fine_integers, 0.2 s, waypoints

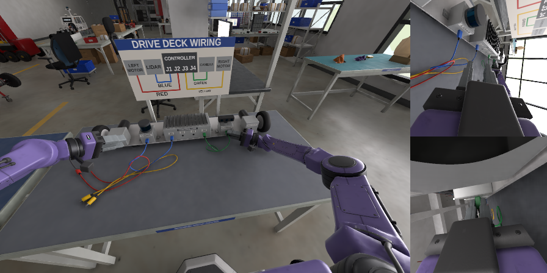R 677 -238 862, 51 86 -1, 0 -1 -100, 11. L 562 258 993, 60 -65 -46, -1 -59 81, 27. Base. Camera 129 -13 1378, 72 -12 -68, -16 -99 0
67728,-23792,86205,-15387,4133,-4251,1068,56151,25849,99328,21030,3456,7039,2656,0,0,0

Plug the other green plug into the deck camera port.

67916,-23812,86192,-15355,4286,-4365,0,56706,27120,98455,21489,3807,7304,2656,14,0,3
